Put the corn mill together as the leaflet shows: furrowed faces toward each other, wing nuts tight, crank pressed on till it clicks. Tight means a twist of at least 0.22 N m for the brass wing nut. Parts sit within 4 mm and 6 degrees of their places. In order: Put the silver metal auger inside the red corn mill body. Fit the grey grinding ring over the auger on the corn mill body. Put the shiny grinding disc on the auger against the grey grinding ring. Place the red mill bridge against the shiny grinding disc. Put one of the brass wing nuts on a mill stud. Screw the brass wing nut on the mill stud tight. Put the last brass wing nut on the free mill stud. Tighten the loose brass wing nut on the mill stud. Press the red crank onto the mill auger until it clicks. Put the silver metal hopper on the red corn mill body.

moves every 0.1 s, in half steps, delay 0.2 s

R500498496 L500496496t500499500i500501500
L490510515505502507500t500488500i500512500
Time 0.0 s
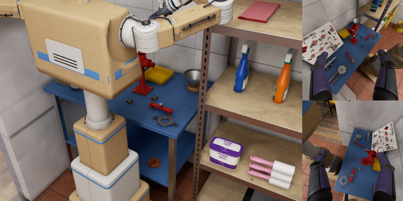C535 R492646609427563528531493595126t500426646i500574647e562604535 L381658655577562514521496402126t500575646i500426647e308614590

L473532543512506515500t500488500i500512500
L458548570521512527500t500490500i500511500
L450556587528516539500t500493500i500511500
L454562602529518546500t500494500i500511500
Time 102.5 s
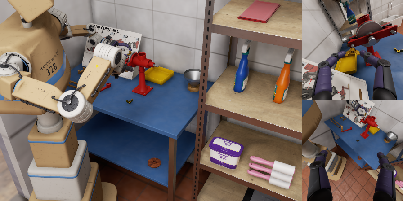C535 R458674545486563576597493523126t500426646i500574647e437654456 L459728700589521459454534418035t500526646i500474646e368685686

R496498498
hold
hold
L507496493496504502500
L513496489494506501500
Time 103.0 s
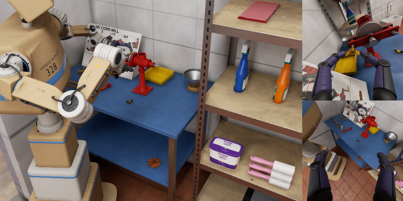C535 R458674545486563576597493523126t500426646i500574647e437654456 L460728699589521458454534418035t500526646i500474646e369685687

L513496491496504502500
L509496491
L509494491
L509494489
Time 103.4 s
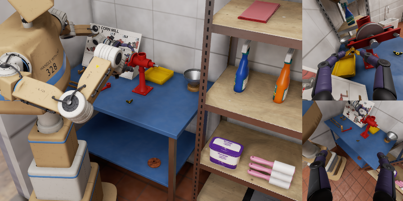C535 R459675545486563576597493523126t500426646i500574647e437654456 L463728698587520455451530418035t500526646i500474646e373684688

L507496493
hold
hold
hold
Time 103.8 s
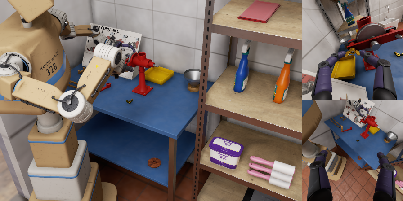C535 R458674545486563576597493523126t500426646i500574647e437654456 L464728697587520455451530418035t500527646i500475646e374685687

L501496492541500476500
L499498492582500453500
L499498492595500444500
L499498492597502444500
L499500492599500443500
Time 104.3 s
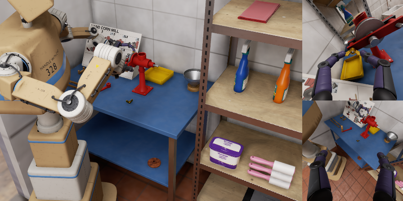C535 R458674545486563576597493523126t500426646i500574647e437654456 L464728696590517461459560432035t500527646i500475646e368688684

L499500494593500446500
L494498497558500468500
L492496501524500487500
L492496501
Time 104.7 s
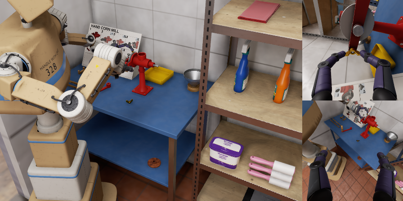C535 R458674545486563576597493523126t500426646i500574647e437654456 L464728696595504468493599490035t500527646i500475646e364692680

hold
hold
L496496498t500493498i500509498
L500496496500502500500t500499500i500501500
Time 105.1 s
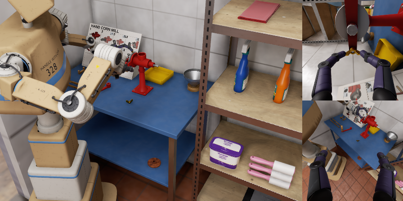C535 R459674545486563576597493523126t500426646i500574647e437654456 L464728696595501468499600500035t500527646i500475646e364692680

L502494496500518498500t500502500i500498500
L506490497500534498500t500504500i500496500
L513480511500534498500t500510500i500489500
L517464530502518500500t500523499i500478500
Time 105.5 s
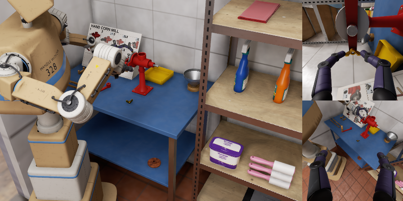C535 R458674545486563576597493523126t500426646i500574647e437654456 L464728696593500463499600500039t500529646i500473647e368690683

L518448538t500538497i500469500
L513442530t500538498i500464500
L508440517t500519500i500474499
L500440502t500503502
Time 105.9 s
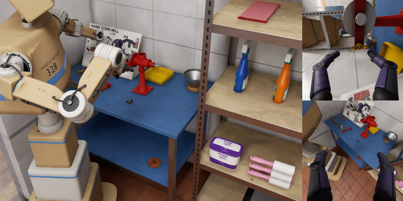C535 R459675545486563576597493523126t500426646i500574647e437654456 L468722701586500449500600500085t500554646i500453648e383681690

L495442489500500498500t500501501i500496499
L488452479t500501500
L485462472
L480470466t500499500
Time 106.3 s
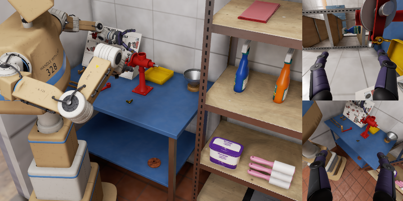C535 R459674545486563576597493523126t500426646i500574647e437654456 L469710703586500449500600500126t500574646i500427647e379677692

L478480465
L478494465
L480508466
L483520472
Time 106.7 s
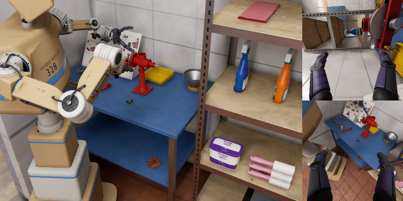C535 R459674545486563576597493523126t500426646i500574647e437654456 L466704697586500450500600501126t500575646i500427647e368680690

L490528483
L496534496
L503532508t500503499
L512526519
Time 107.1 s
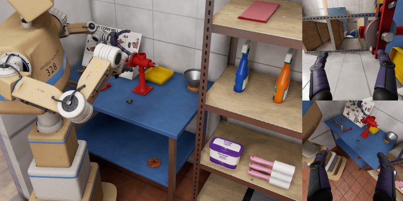C535 R458674545486563576597493523126t500426646i500574647e437654456 L463709692586500449501600501126t500572647i500427647e364683687

L515514526t500504498
L517500530t500504498
L515486528502500500500
L511470523
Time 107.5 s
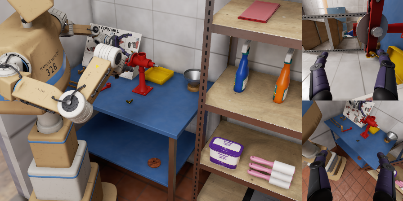C535 R459674545486563576597493523126t500426646i500574647e437654456 L465715695586499449501600500126t500574646i500427647e372682689

L507462513
L500458500t500498501
L493460487t500497502
L487466476t500495502
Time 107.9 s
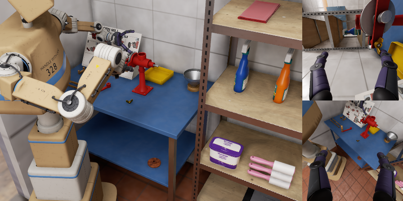C535 R459674545486563576597493523126t500426646i500574647e437654456 L468711701586500449500600500126t500579644i500427647e377678692

L481476468t500494503
L478490463t500494502
L478506465t500496502
L483520472t500498501
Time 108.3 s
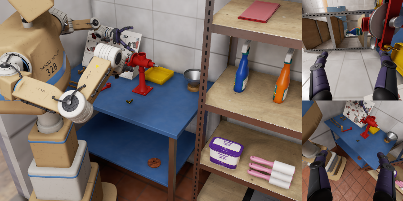C535 R459674545486563576597493523126t500426646i500574647e437654456 L466705697586500449500600501126t500576645i500427647e369680690

L490528483
L497534494t500502499
L502532504t500504498
L508526515t500506498
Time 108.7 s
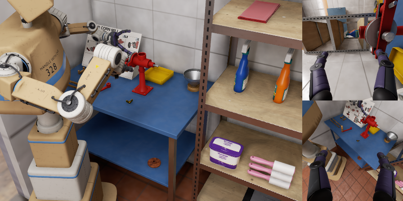C535 R458674545486563576597493523126t500426646i500574647e437654456 L463708692586500449501600501126t500570648i500427647e365683687

L515516526t500507497
L517502532
L517488532t500504498
L513474526t500502499
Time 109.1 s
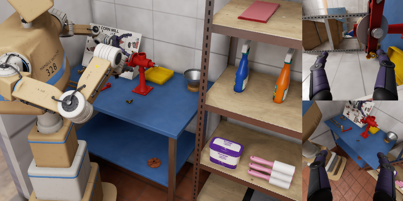C535 R459674545486563576597493523126t500426646i500574647e437654456 L465715695586500448500600500126t500573647i500427647e373682689

L506462515
L500458500t500498501
L493458487t500496502
L487466476t500495502
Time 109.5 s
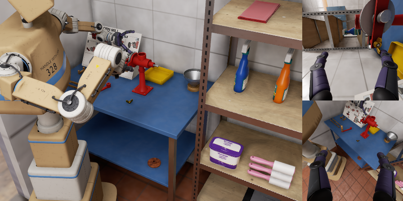C535 R459674545486563576597493523126t500426646i500574647e437654456 L468711701586500449500600500126t500579644i500427647e378678692

L483476470t500494503
L480488466t500494503
L480502466
L481516470t500498501
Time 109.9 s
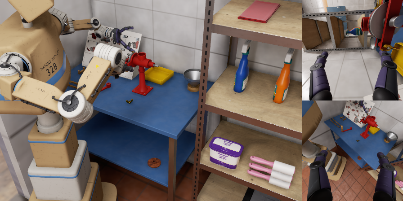C535 R459674545486563576597493523126t500426646i500574647e437654456 L466705697586500449500600501126t500577645i500427647e370680690

L486528478
L495534491t500502499
L502534504t500503498
L508528515t500505498
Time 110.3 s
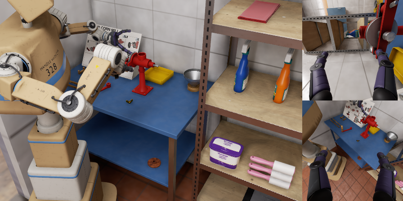C535 R458674545486563576597493523126t500426646i500574647e437654456 L463708691586500449501600501126t500570648i500427647e366684687

L513518524t500506497
L517504530t500506498
L517490532t500505498
L513474526t500503499
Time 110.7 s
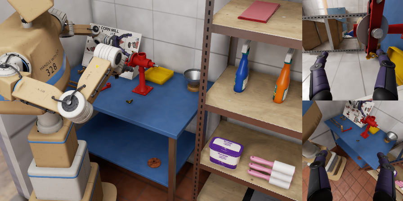C535 R459674545486563576597493523126t500426646i500574647e437654456 L465715694586499448501600500126t500572647i500427647e373682689

L508464515
L502458502t500498501
L495458491
L488464479t500495502
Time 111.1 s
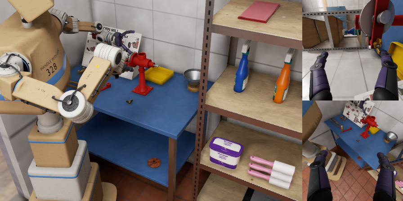C535 R459674545486563576597493523126t500426646i500574647e437654456 L468711700586500449500600500126t500579644i500427647e378678691

L483474470t500494502
L478486465t500494503
L478500463t500495502
L481514468
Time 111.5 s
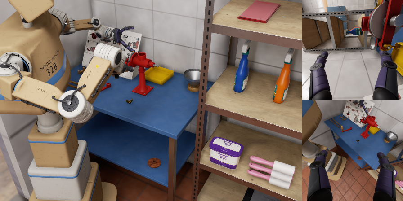C535 R459674545486563576597493523126t500426646i500574647e437654456 L467705697586501449500600501126t500577645i500427647e371680690

L486526478
L493534491
L502534502t500503499
L509530513t500505498
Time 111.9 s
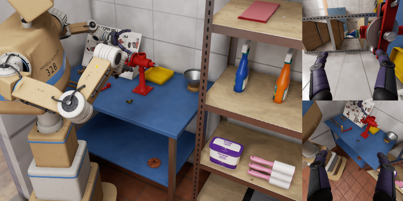C535 R458674545486563576597493523126t500426646i500574647e437654456 L463708691586500449500600501126t500570647i500427647e366684686

L514518522t500506498
L517506530t500506498
L517492532
L513476528
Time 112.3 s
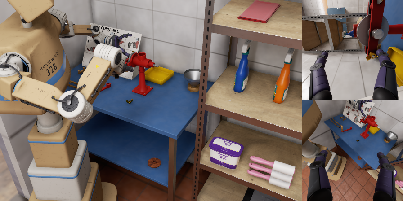C535 R459674545486563576597493523126t500426646i500574647e437654456 L465715694586500449501600500126t500572647i500427647e373683689

L508466517t500499500
L502460504
L496462496t500496501
Lt500495502
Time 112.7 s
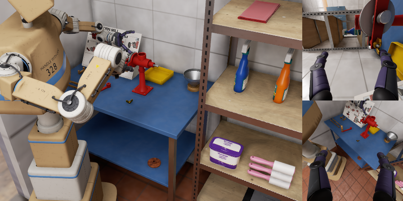C535 R459674545486563576597493523126t500426646i500574647e437654456 L468712700586500449500600500126t500578645i500427647e379678691

Lt500495503
L496494496t500494503
hold
Lt500494502
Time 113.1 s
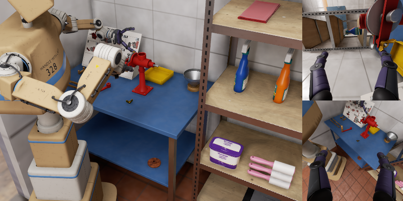C535 R458674545486563576597493523126t500426646i500574647e437654456 L468707700586500449500600501126t500577645i500427647e377678692

L496496498t500498501i500509500
L490498503t500499500i500512500
L485498508t500501500i500511500
L481496512t500501500i500511500
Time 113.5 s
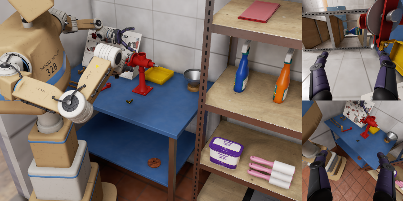C535 R459674545486563576597493523126t500426646i500574647e437654456 L468707700586500449500600501126t500574646i500429647e377678692

L481500512506500497500i500511500
L486510502526500485500i500511500
L492518495543500475500i500511500
L493522491549500471500i500511500
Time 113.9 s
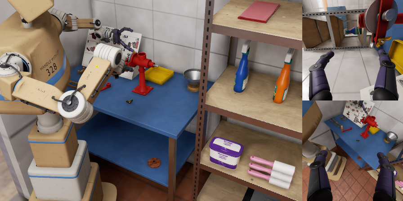C535 R458674545486563576597493523126t500426646i500574647e437654456 L465708703586500449501600502114t500575646i500445647e377676693

L493524489554500470500i500511500
L493524489551500472500i500512500
L493522489551498472500i500512500
L493522491554498470500i500512500
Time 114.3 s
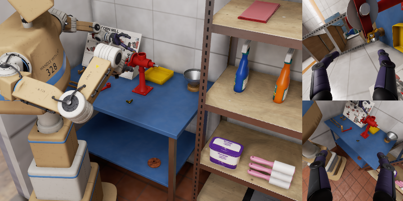C535 R459674545486563576597493523126t500426646i500574647e437654456 L464713702586500448522590537100t500575646i500458647e376677692

L493522491551500472500i500512500
L493524491551500472500i500512500
L495524491549498471500t500494501i500504499
L495522491550500469500t500497500i500501500
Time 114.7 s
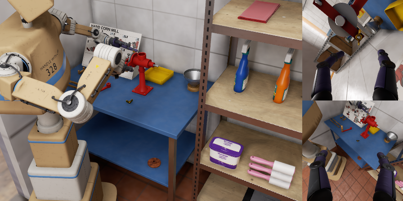C535 R458674545486563576597493523126t500426646i500574647e437654456 L463719700586501449540562568086t500575646i500472647e374680690

L493524491552500470500t500488499i500503500
L493524491551498472500t500483499
L493520491545498475500t500481499
L495510493528500485500t500482500
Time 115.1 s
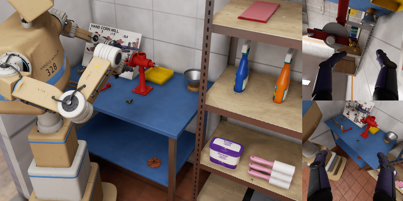C535 R459674545486563576597493523126t500426646i500574647e437654456 L462725699586501449550522584074t500568647i500478647e376683689

Lt500484500
Lt500487500
Lt500488500
Lt500488500
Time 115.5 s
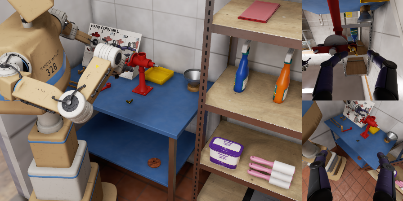C535 R459674545486563576597493523126t500426646i500574647e437654456 L462728698586501449551497586046t500544646i500481647e376685687

Lt500488500
Lt500488500
Lt500496499i500507498
L498494498i500501500
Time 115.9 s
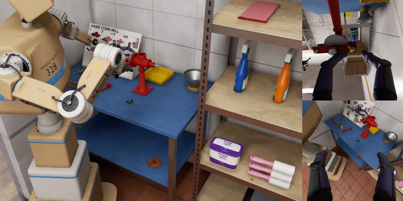C535 R459674545486563576597493523126t500426646i500574647e437654456 L462728698586501449551498586031t500528646i500481647e376685687

Lt500497500i500499500
hold
hold
Lt500499500
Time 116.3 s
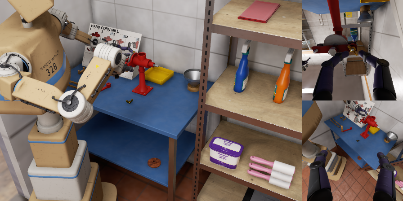C535 R459674545486563576597493523126t500426646i500574647e437654456 L462728698586501449551498586023t500523646i500483646e376685688

hold
L509496491504500496500
L524496483511500491500
L524496485537500476500
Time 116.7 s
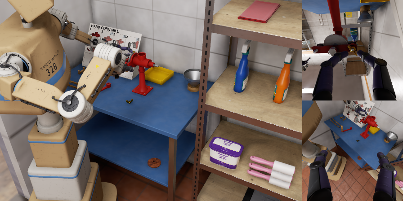C535 R459674545486563576597493523126t500426646i500574647e437654456 L462728698586501449551497586022t500519646i500481646e376685688

L511498491569500459500
L500496496588500449500
L496496498592500448500
L496496498590500448500
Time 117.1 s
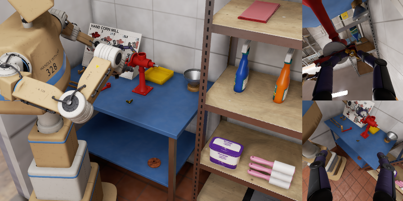C535 R459674545486563576597493523126t500426646i500574647e437654456 L466728696586500449546456577022t500520646i500481646e378686687

L496496498590500448500
L496496498590500448500
L498496498590500448500
L498496498591500446500e517512490
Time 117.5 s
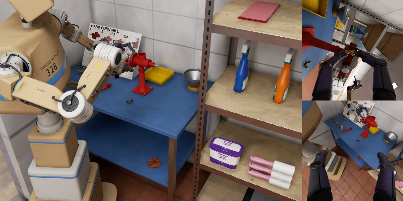C535 R459674545486563576597493523126t500426646i500574647e437654456 L466728696586501449517405527023t500520646i500480647e380688686

L496496498591500446500
L498496498565500463500
L498496498530500483500t500498499
Li500502500
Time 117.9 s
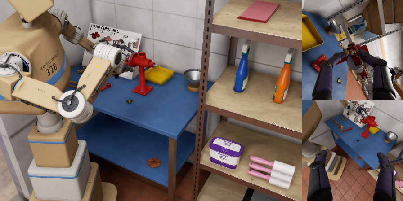C535 R459674545486563576597493523126t500426646i500574647e437654456 L466728696586500449479409464025t500521647i500480647e383690684

Lt500497499
hold
L496496498513500493500t500496499
L498496498526500485500
L498496498524500485500
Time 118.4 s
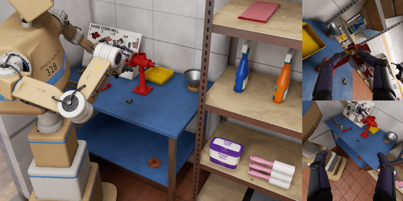C535 R459674545486563576597493523126t500426646i500574647e437654456 L466728696586501449477412459025t500521646i500480647e384690683

Lt500495499
Li500503499
hold
Lt500494498
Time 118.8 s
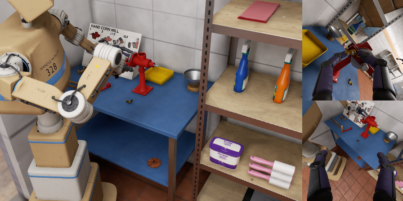C535 R459674545486563576597493523126t500426646i500574647e437654456 L466728696586500449471419449025t500521646i500480647e385691682

L496494500496500504500
L492494501485500508500
L475496511485500508500t500494498
L453496523491500505500
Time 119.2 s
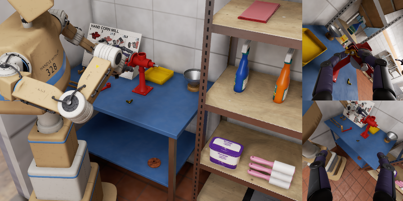C535 R459674545486563576597493523126t500426646i500574647e437654456 L466728696586500449473416453024t500520646i500480647e384691683

L455496521i500504499
Lt500502501i500501500
L496496498t500504501i500499500
Lt500504501i500498500
